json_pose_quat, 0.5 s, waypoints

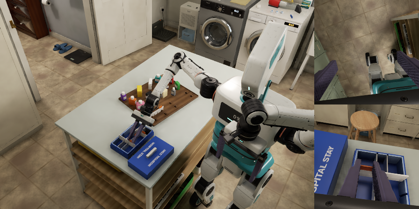R 407 -467 83, 75 14 -65, 19 -98 1, 25. L 412 156 483, 0 0 -100, 0 -100 0, 128. Base. Camera 1000 376 1259, -51 -55 -66, -74 68 1
{"right": {"position": [0.407, -0.467, 0.083], "rotation": [0.037, -0.904, -0.089, -0.417], "gripper": 0.025}, "left": {"position": [0.412, 0.156, 0.483], "rotation": [0.000, 1.000, 0.001, 0.000], "gripper": 0.128}, "base": [0.000, 0.000, 0.000]}

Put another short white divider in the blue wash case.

{"right": {"position": [0.407, -0.468, 0.069], "rotation": [0.038, -0.905, -0.087, -0.414], "gripper": 0.000}}
